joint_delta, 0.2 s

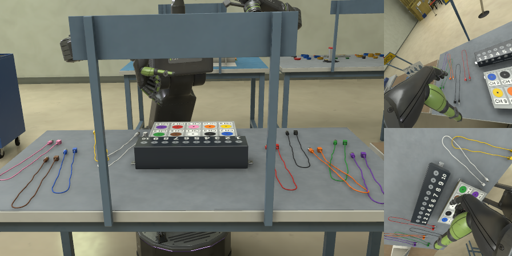R joints 87 60 -74 95 -74 80 -16, 529 -232 246, 49 75 -44, -38 -27 -88, 72, tips 15 -12 123, 15 105 124, 6 43 74, -10 40 66, -22 39 60. L joints 107 47 -73 117 78 -97 67, 451 161 346, 0 0 -100, -100 0 0, 96, tips 15 12 123, 21 -106 124, 4 -106 125, -13 -107 122, -28 -104 102. Torso joints 457. Base. Camera 1785 -620 530, -89 34 -31, 36 93 -2

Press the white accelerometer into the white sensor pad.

R469524496509538483680501t500500500i500500500m500500500r500500500l500500501 B500500500
